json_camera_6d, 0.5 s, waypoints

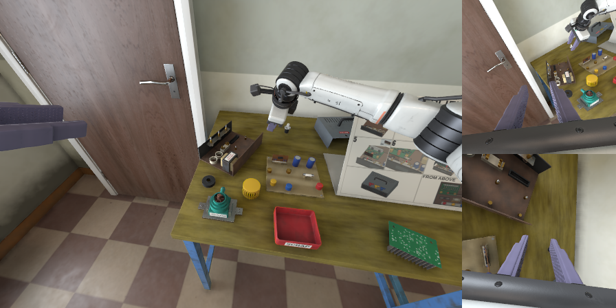R 157 -121 688, 4 23 97, 31 -93 20, 44. L -253 -50 275, 36 -23 91, 85 48 -22, 44. Base. Head -11 43. Camera 1318, 0 -73 -68
{"right": {"position": [0.157, -0.121, 0.688], "rotation": [-0.949, -0.298, 0.106, 0.314, -0.928, 0.203], "gripper": 0.044}, "left": {"position": [-0.253, -0.050, 0.275], "rotation": [0.382, -0.850, -0.364, 0.853, 0.475, -0.215], "gripper": 0.044}, "base": [0.000, 0.000, 0.000], "head": [-0.193, 0.752]}

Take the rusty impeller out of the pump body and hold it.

{"right": {"position": [0.211, -0.146, 0.720], "rotation": [-0.602, -0.792, 0.104, 0.797, -0.604, 0.015], "gripper": 0.044}, "left": {"position": [-0.198, -0.019, 0.337], "rotation": [0.416, -0.846, -0.333, 0.778, 0.520, -0.352], "gripper": 0.044}, "base": [0.000, 0.000, 0.000], "head": [-0.192, 0.752]}
